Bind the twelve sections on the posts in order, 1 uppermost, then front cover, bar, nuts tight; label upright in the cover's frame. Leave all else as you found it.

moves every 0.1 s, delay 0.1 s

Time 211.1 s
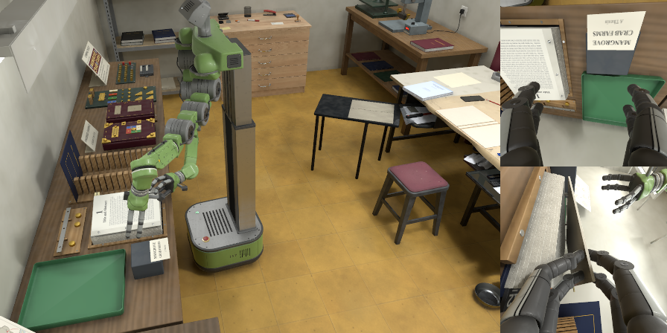C536 R389786591447487416519402504000t519496645i518509646m482508646r482495645e420767715 L391754515468594509518516403126t518574647i518426647m482426647r482574647e429703584

R499499502514503492500i500456466m500457464
R500497502515503490500
R501497501515503490500
R502499501513502490500t500526484i500458468m500459465r500538472
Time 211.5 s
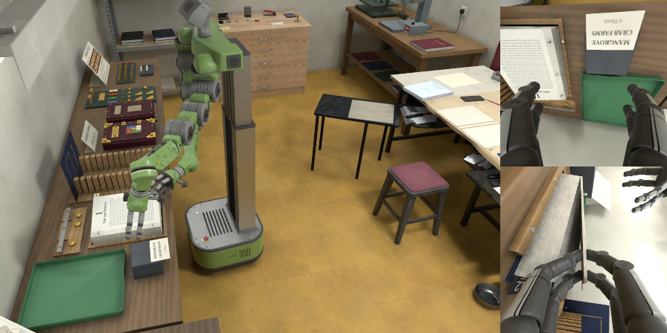C536 R389787592444514419504402480000t519494646i518507646m482507645r482494646e420768719 L391754514468594509518516403126t518574647i518426647m482426647r482574647e429703584

R501501501511502490500
R501502501509502491500t500527483i500459469m500460467r500539471
R501502502506502494500
R501501502504502497500
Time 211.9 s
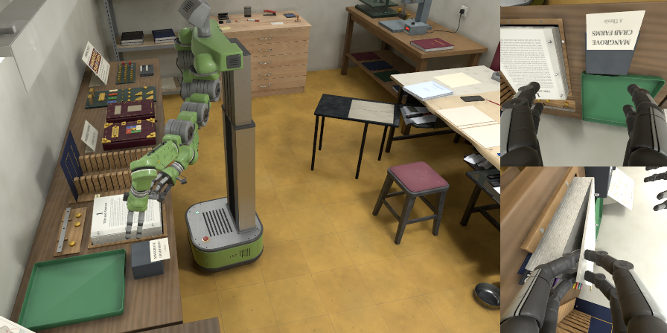C536 R389789592445531422492405468000t519494646i518507645m482506644r482493646e420765718 L391754514468594509518516403126t518574647i518426647m482426647r482574647e429703584

hold
R500499502501501499500t499528482i500460471m500462469r500540470
hold
hold
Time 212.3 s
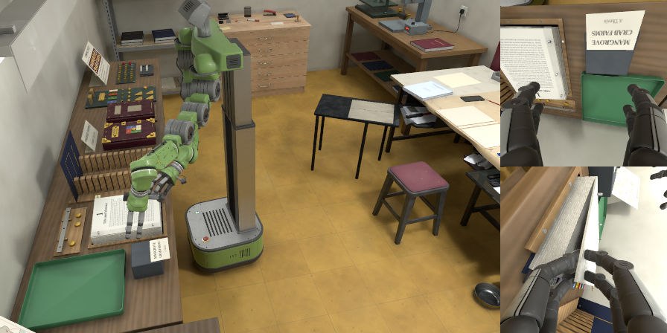C536 R389789592445533423490406467000t518494646i518507645m482506644r482493647e420765717 L391754514468594509518516403126t518574647i518426647m482426647r482574647e429703584

R505497507500500500500t500522487i500468480m500469478r500532479
R510494514t500508497i500488495m500488495r500512495
R515486523500497501500t500499500i500500501m500499500r500499500
R520475534500493503500i500501499m500501499
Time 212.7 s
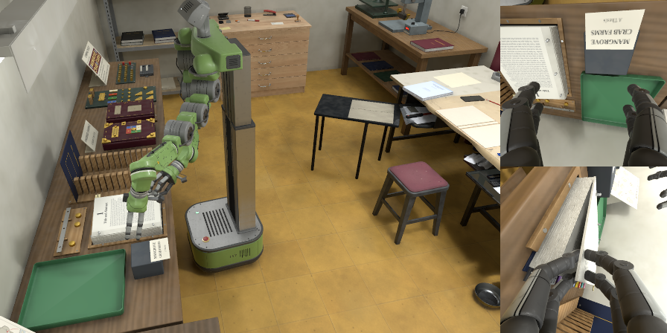C536 R390788593445533423490406467000t518492647i518507646m482507645r482492648e420765719 L391755513468594510518516403126t518574647i518426647m482426647r482574647e429703584

R518456537498487505500t500499499i500501499m500501499r500499499
R511442532497482506500t500497499i500504499m500504500r500496499
R506436527497479507500t500495500i500505501m500506501r500494500e492502532
R504434524497478508500t500496500i500505501e492500525
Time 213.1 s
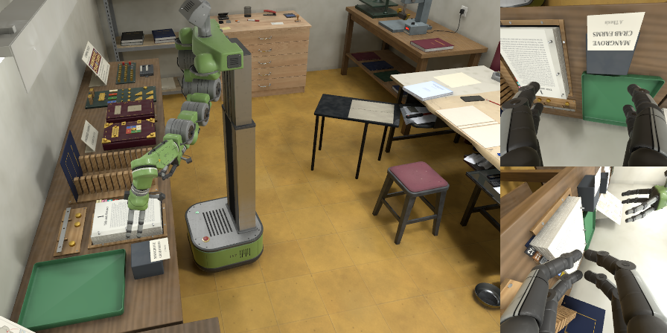C536 R397766609463527411506405469005t518489646i518510645m482510645r482488647e419769738 L392754515468594509518516403126t518574647i518426647m482426647r482574647e429703584

R503434525497478508500t500497500m500504501
R501432527496478509500m500502501r500499500
R495433530497478510500
R487433531498480512500
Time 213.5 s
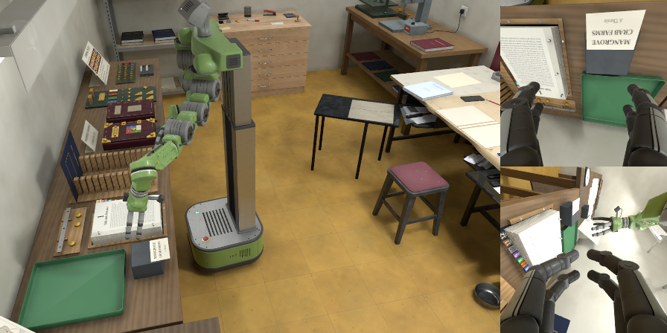C536 R398742617486522403523406476011t518486646i518513646m482513646r482486647e417768744 L391755514468594509518516403126t518574647i518426647m482426647r482574647e429702584

R475438531499482515500
R463445529499485517500
R451454527500489518500
R444462525501493519500
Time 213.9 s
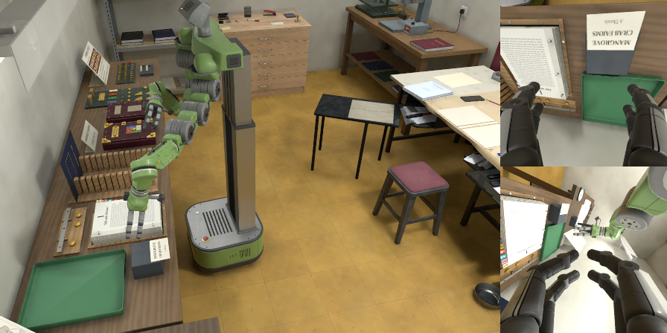C536 R384716630506520402551415485011t518486646i518513646m482514646r482486647e406760738 L391754515468594509518516403126t518574647i518426647m482426647r482574647e429703584

R439470523501496520500
R436477522501499520500
R434481521501501519500
R434482521501501519500
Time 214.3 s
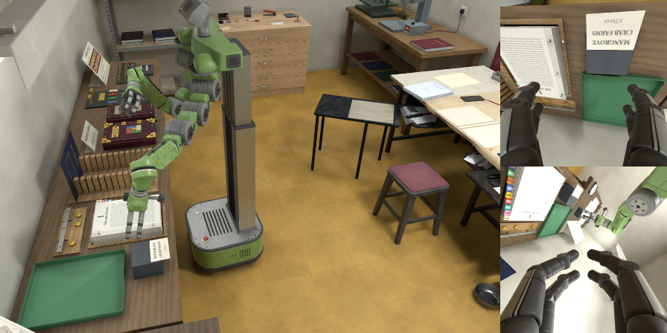C536 R361707638504523403570430486011t518486646i518513646m482514646r482486647e395753734 L391754514468594509518516403126t518574647i518426647m482426647r482574647e429703584

R434483520501501519500
R435484519501502519500
R435483519501502519500
R435483520501502519500
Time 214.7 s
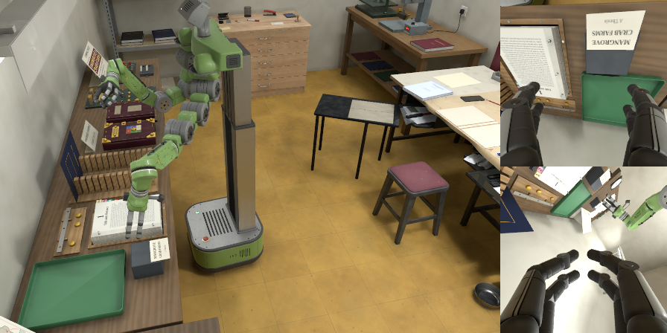C536 R333701646497525403587452485011t518486646i518513646m482514646r482486647e379745733 L391754514468594509518516403126t518574647i518426647m482426647r482574647e429703584

R434484521501502519500
R434487521502501519500
R435495523504499519500
R437506526507496518500
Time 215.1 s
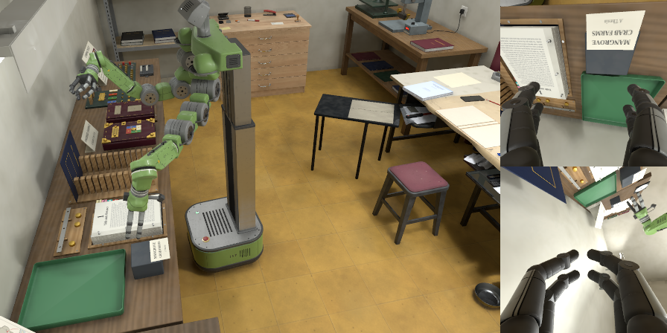C536 R305695655490526404596478484011t518486646i518513646m482514646r482486647e363735735 L391754514468594509518516403126t518574647i518426647m482426647r482574647e430703584

R446524528512492514500
R456539530516488511500
R469552529519486507500
R479558528521485505500
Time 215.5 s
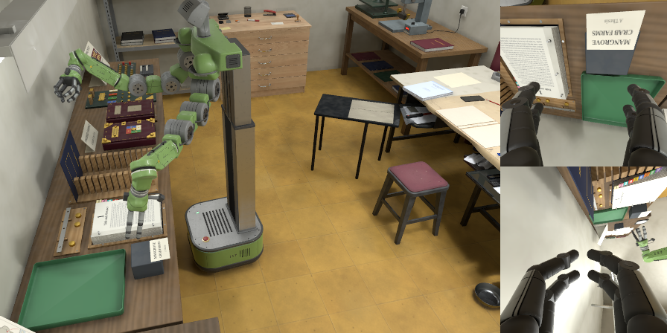C536 R282710668499545411600500499011t518486646i518513646m482514646r482486647e347721741 L391754514468594509518516403126t518574647i518426647m482426647r482574647e430703584

R485562525521486503500
R488562522520487502500
R492560516515491501500
R496555510510494501500
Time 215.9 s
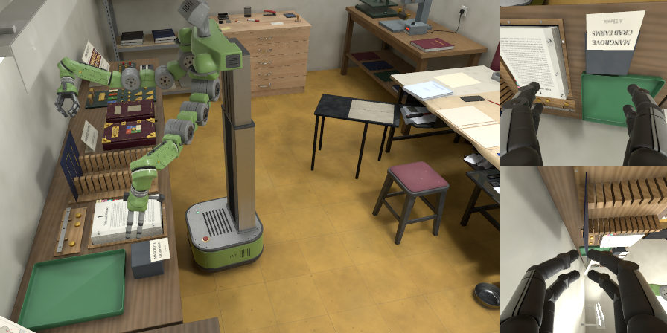C536 R277737677514567427598500519011t518486646i518513646m482514646r482486647e341714741 L391754514468594509518516403126t518574647i518426647m482426647r482574647e430703584

R499545504505497501500
R501532501
R502517500501500501500
R502505501
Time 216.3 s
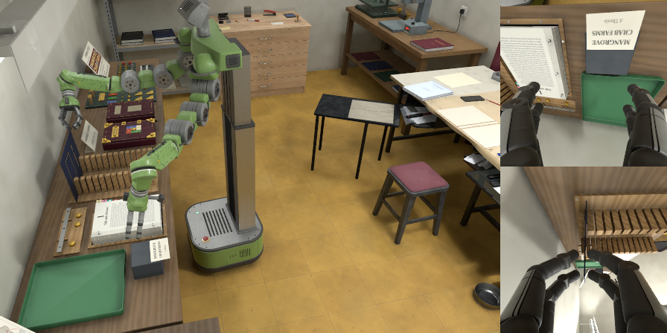C536 R276752678516570431598500522011t518486646i518513646m482514646r482486647e341719740 L391754514468594509518516403126t518574647i518426647m482426647r482574647e430703584

hold
hold
R504500490500501500500
R506502479
